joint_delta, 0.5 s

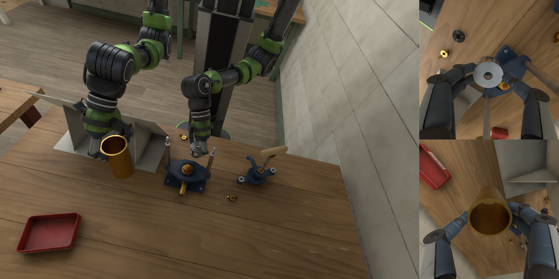R joints -5 17 99 -11 -77 -165, 620 -199 249, 0 0 -100, -98 21 0, 61, tips 0 -40 145, 12 38 146, -12 39 147. L joints -37 3 96 -38 -85 -111, 466 19 127, 0 0 -100, 83 56 0, 44, tips 0 30 145, 12 -30 146, -12 -31 147. Torso joints 724. Base. Camera 903 57 742, -62 0 -79, -18 97 14

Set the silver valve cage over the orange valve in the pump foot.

R500500504500497500485t500527494i500477496m500477495 L533603373508540488485t500489498i500510498m500511498 B500500500
